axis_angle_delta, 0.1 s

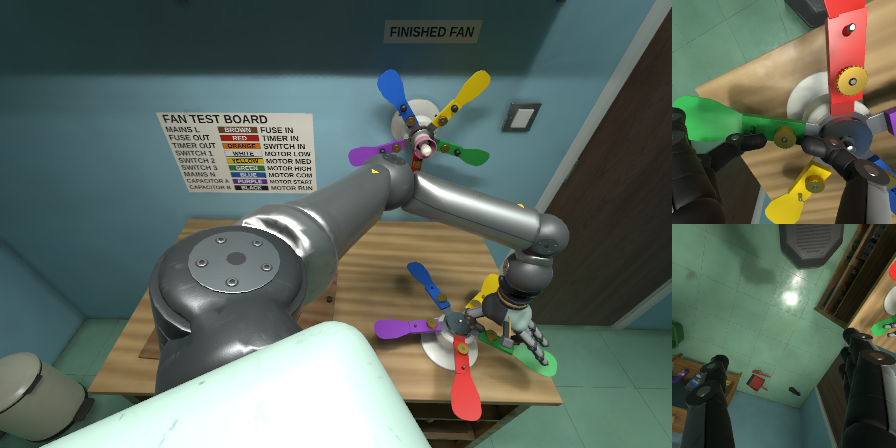R 522 -271 453, 0 0 -100, 0 100 0, 126, tips 0 -75 145, 23 74 147, 0 74 147, -23 74 147. L 570 216 120, 5 -5 -100, -58 81 -7, 35, tips 0 27 129, 23 -103 129, 0 -26 130, -23 -103 129. Base. Head 64 42. Camera 93 75 785, 32 66 -67, 90 -44 0

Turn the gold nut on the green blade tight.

right position: 0.0 0.0 0.0
left position: 0.1 0.1 0.0; rotation: -0.01 -0.01 1.00 28.0; thumb: 0.0 0.0 0.0; index: 0.0 0.0 0.0; middle: 0.0 0.0 0.0; ring: 0.0 0.0 -0.1
base: 0.0 0.0 0.0
